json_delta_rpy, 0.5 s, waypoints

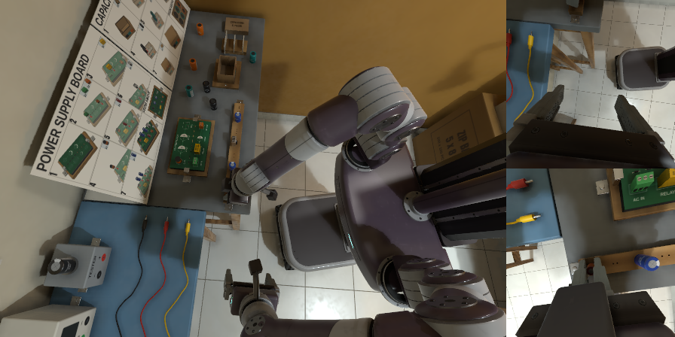R 495 -115 31, 32 -6 -95, -20 -98 0, 15. L 468 125 91, 3 -36 -93, -96 24 -13, 94. Base. Camera 489 63 772, -10 -32 -94, -99 13 6

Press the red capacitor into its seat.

{"right": {"position": {"x": 3.6, "y": -10.6, "z": 20.0}, "rotation": {"roll": -0.2, "pitch": 0.1, "yaw": 0.0}, "grip": 0.00}, "left": {"position": {"x": 0.2, "y": -0.5, "z": 0.1}, "rotation": {"roll": 0.1, "pitch": 0.0, "yaw": -0.5}}, "base": {"forward": 0.2, "left": 0.0, "turn_left": 0.0}}
